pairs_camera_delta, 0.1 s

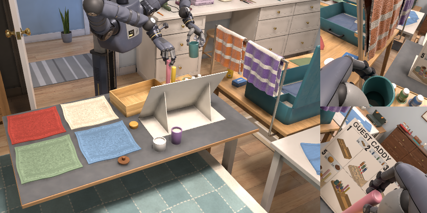R 45 -226 1751, 10 91 41, 70 23 -68, 17, tips 15 30 124, 23 61 125, 6 62 125, -10 43 56, -22 42 51. L 205 -373 2040, -22 97 -11, -96 -20 17, 53, tips 15 -11 124, 24 -78 126, 6 -80 125, -10 -43 56, -22 -42 50. Base. Camera 1004, 3 -85 -53

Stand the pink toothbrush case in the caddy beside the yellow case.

R: position x=+37 y=-11 z=+22 rotation rx=+0.0 ry=-1.9 rz=-1.7 grip=-14 thumb thumb_x=+2 thumb_y=+22 thumb_z=-8 index index_x=-2 index_y=-11 index_z=-4 middle middle_x=+0 middle_y=-11 middle_z=-5 ring ring_x=+0 ring_y=+0 ring_z=+0 little little_x=+0 little_y=+0 little_z=+0 | L: position x=+0 y=+0 z=+0 rotation rx=+0.0 ry=+0.0 rz=+0.1 grip=-15 thumb thumb_x=+1 thumb_y=-27 thumb_z=-5 index index_x=-2 index_y=+15 index_z=-3 middle middle_x=+0 middle_y=+13 middle_z=-4 ring ring_x=+0 ring_y=+0 ring_z=+0 little little_x=+1 little_y=+1 little_z=+1
